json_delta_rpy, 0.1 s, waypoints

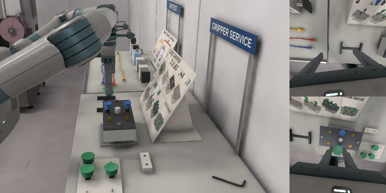R 491 28 190, -1 -1 -100, 9 -100 1, 42. L 467 400 162, -1 0 -100, 30 -95 0, 127. Base. Camera 571 -1010 584, 5 92 -38, 100 -5 1

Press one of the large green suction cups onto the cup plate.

{"right": {"position": {"x": -3.9, "y": 47.9, "z": -19.2}, "rotation": {"roll": 0.8, "pitch": -0.6, "yaw": -0.5}, "grip": 0.25}, "left": {"position": {"x": 0.2, "y": -0.6, "z": 0.3}}, "base": {"forward": 0.3, "left": 0.1, "turn_left": 0.0}}
